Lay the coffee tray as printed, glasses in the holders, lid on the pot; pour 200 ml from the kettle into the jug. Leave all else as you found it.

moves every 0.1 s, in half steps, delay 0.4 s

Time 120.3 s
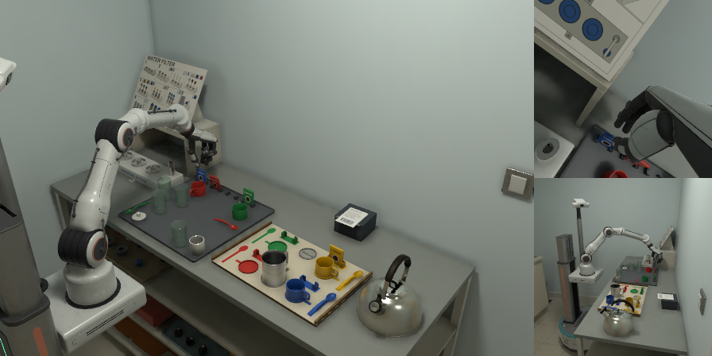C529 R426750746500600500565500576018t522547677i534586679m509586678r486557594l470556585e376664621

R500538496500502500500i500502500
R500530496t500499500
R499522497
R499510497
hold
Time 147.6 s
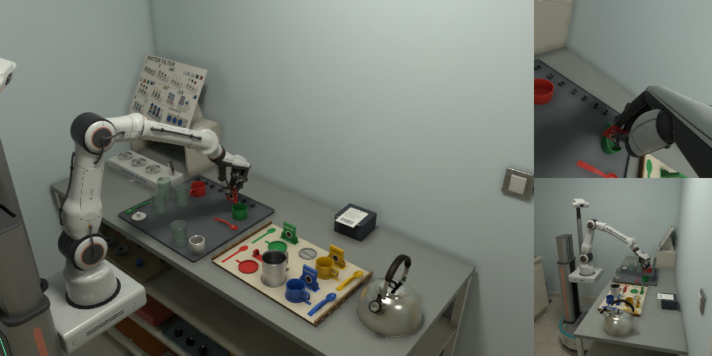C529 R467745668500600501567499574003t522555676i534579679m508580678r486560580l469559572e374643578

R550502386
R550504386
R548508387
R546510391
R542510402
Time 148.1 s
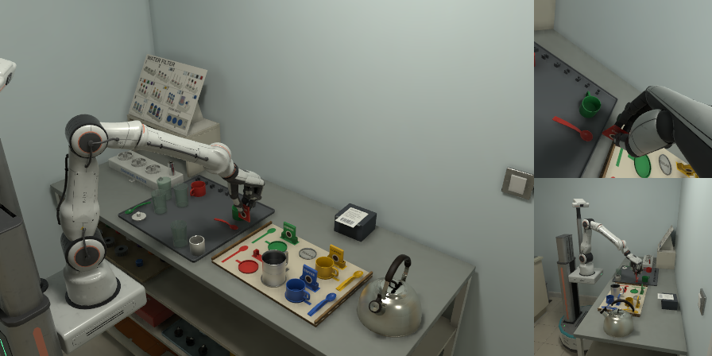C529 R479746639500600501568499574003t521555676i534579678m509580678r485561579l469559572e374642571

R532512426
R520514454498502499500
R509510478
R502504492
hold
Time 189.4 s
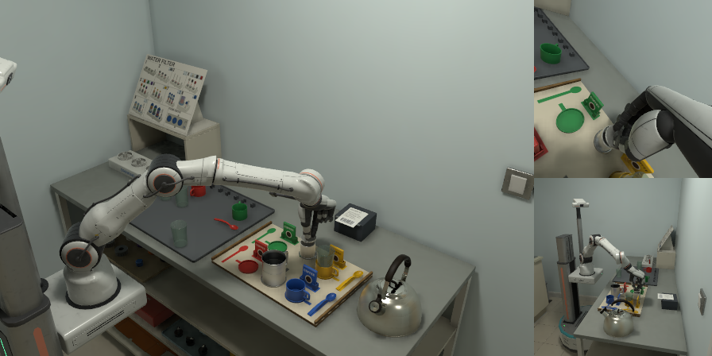C529 R534750610499600500535500594002t521550676i534577678m509569676r486561579l469559572e425671570

R496496500
hold
hold
R497498501
hold
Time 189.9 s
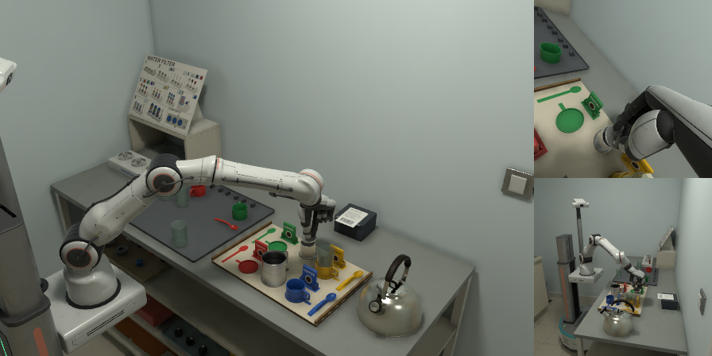C529 R534750610500600500535500594002t521550676i534577678m509570677r486561579l469559572e425671570

R496502503
R497512505
R496520507
R495522504
R496516500
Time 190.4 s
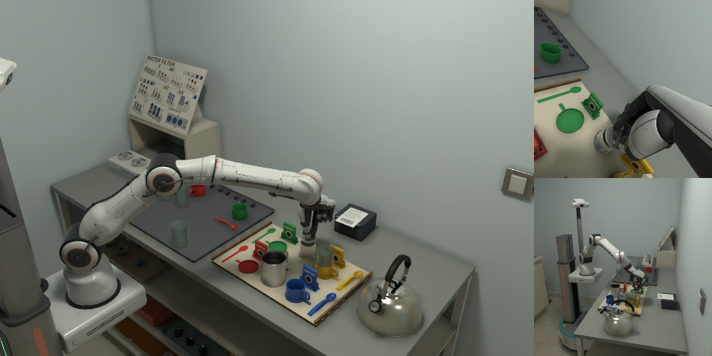C529 R534750610500600500535500594002t521550676i534577678m509570677r486561579l469559572e425671570

R496512498
R498506499
hold
R497504501
hold
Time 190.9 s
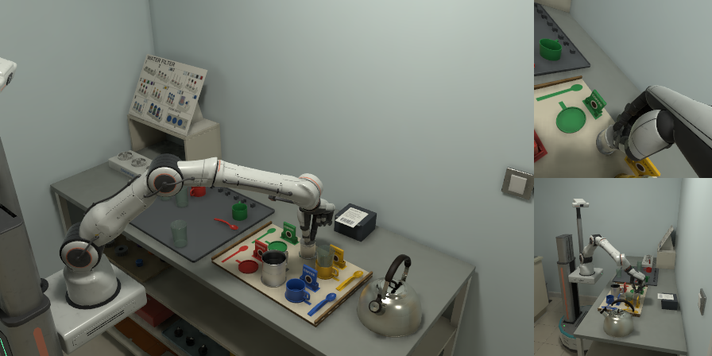C529 R534755611500600500535500594002t521550676i534577678m509570677r486561579l469559572e426672570

hold
Rt500509498i498493498m500499500
Rt499500500i500499500m500499500
Rt500499500i500501500m500501500
Rt500499500i500502500m500502500
Rt500499499i500503499m500504500
Rt500498500i500503500m500504501
Rt500491500i500511500m500516501r500498505l501498505
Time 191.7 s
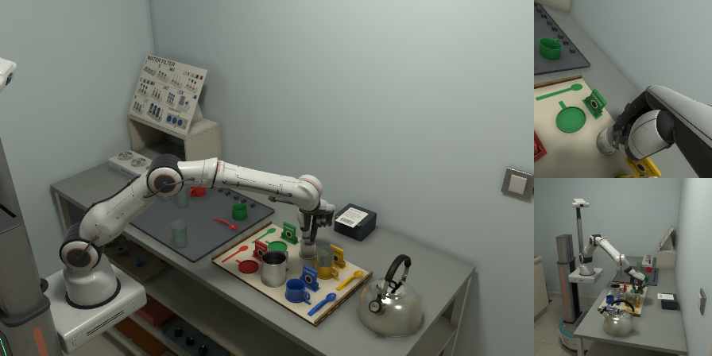C529 R534755611500600500535500594004t521548677i534578679m508569677r486561579l469559572e426672570

Rt500490500i500512500m500520501l500498504
Rt500490501i500512500m501517501r500496506l501497508
Rt500497501m501505501r500498507l500499505
R496494498t500505501i500503501r500499509l501499508
R496480498t501510499i500499500m500499500r500500506l501499504
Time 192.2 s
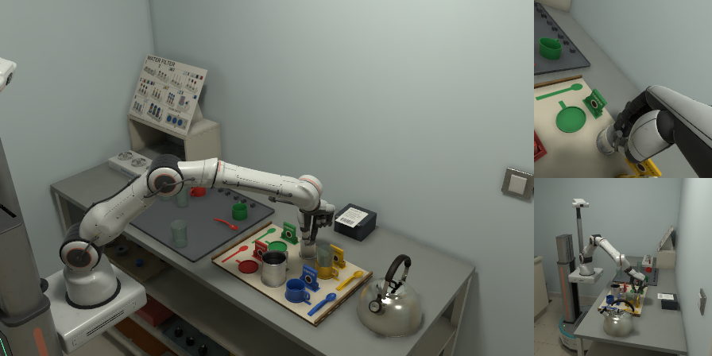C529 R534756611500600500535500594022t521542676i534586678m508584677r486559583l469558576e426672570

R489468503t501516497i499493499m499495498r500501499l501500499
R477460510499498497500t502520494i499489497m499491496r500500496l501501496
R451466524497492496500t500497500i500501500m500501500r500500502l501500502
R421476540496486498500t499490502i501502501m501504502r500500503l500500503
R397486550495482497500r500500503
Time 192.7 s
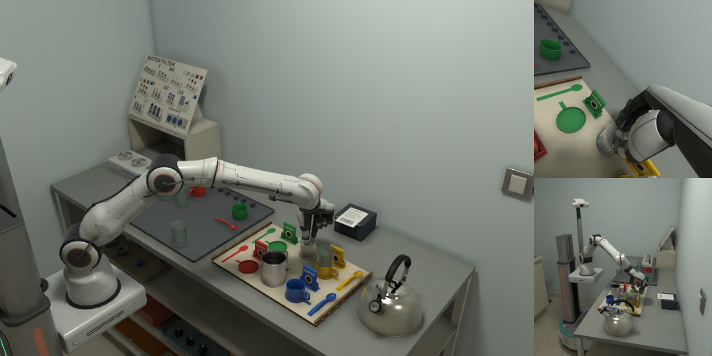C529 R533752612500600500535500594020t522548676i533590678m509588677r486557592l470556583e425671570

R385492555495480497500m500501501r500500501l500500501
R382498558495480497500
R382504558495480497500
R379504559495478497500
R381504555495478497500
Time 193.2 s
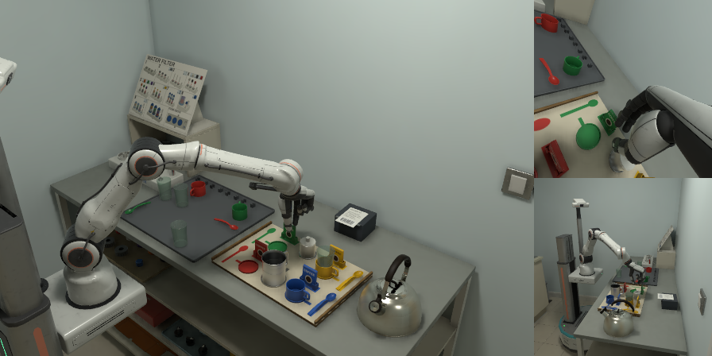C529 R512747623504600497523502597022t521545676i534588678m509588678r486557593l469556584e408656573

R381504555495478497500
R383504556497480496500
R382504558497478496500
R383504556497478496500
R380504557497478496500
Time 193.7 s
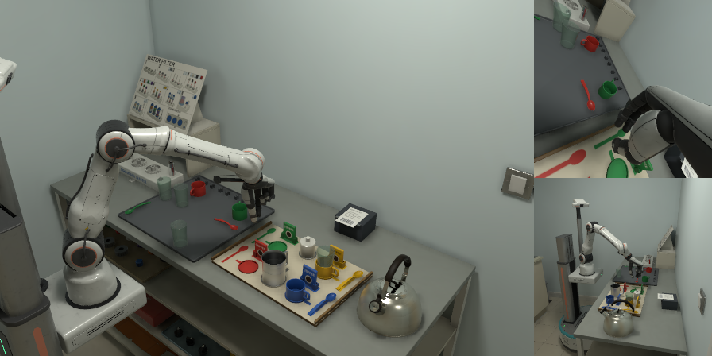C529 R481749639510599492504507600022t521545676i534588678m509588678r486557594l470556585e388646576

R384504554497480496500
R384504554497480496500
R383504556497478496500
R383504556499478497500
R383504556499480497500
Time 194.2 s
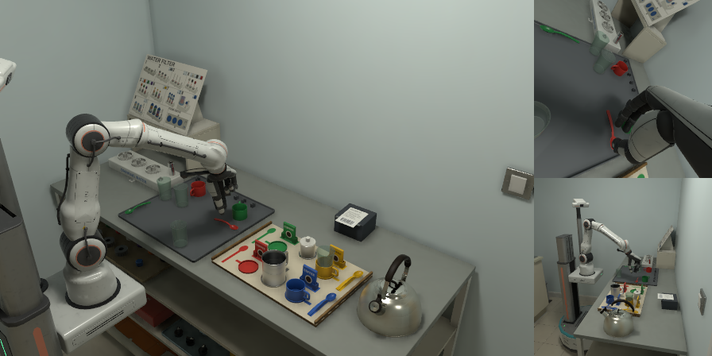C529 R449750655517598491484511598022t521545676i534588678m509588678r486557594l470556585e371642573

R381504555500480496500
R384502554500478496500
R384504554500478496500
R385504555502478496500
R385506555502478496500
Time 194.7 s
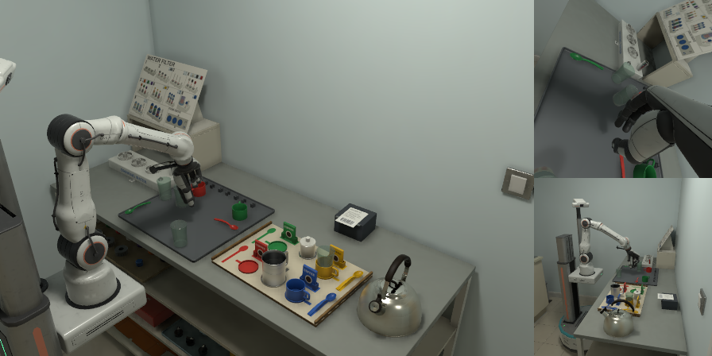C529 R417752671525597492466516593022t521545676i534588678m509588678r486557594l470556585e362640570

R385506555502478496500
R389508553501480498500
R400510549501482498500
R424512537501486498500
R452514522503490499500
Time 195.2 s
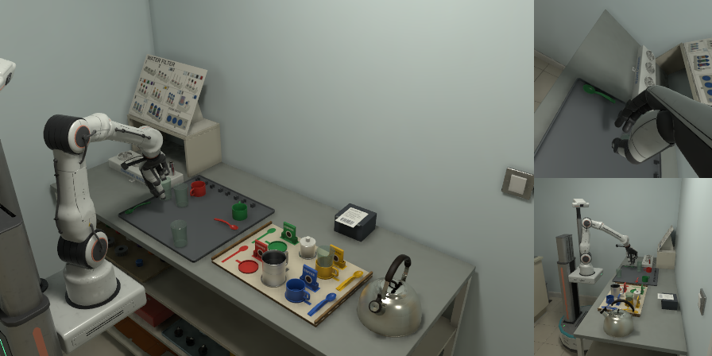C529 R386753687532595497449520584022t521545676i534588678m509588678r486557594l470556585e361641574

R478510511
R494504503
hold
hold
hold
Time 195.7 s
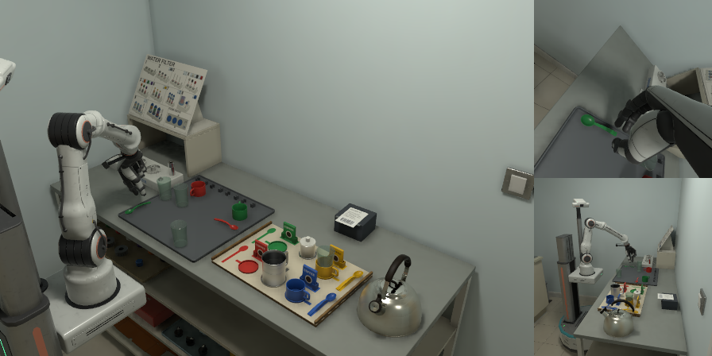C529 R368757696535594501440522577022t521545676i534588678m509588678r486557594l470556585e360642581

hold
hold
R504498497
hold
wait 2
R503512499
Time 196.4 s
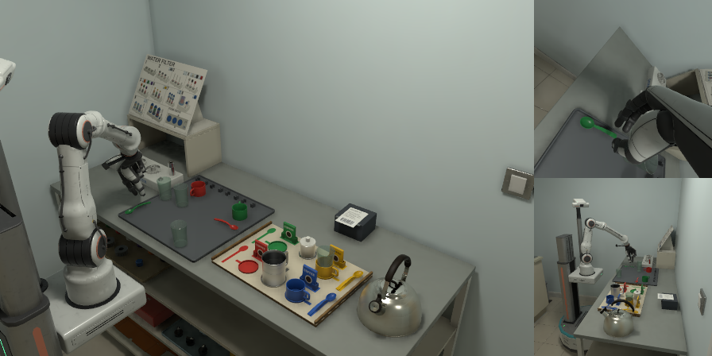C529 R368757696534594501440521577022t521545676i534588678m509588678r486557594l470556585e360642581

R504526500
R506536501
R506532501
R503528499
R501518498
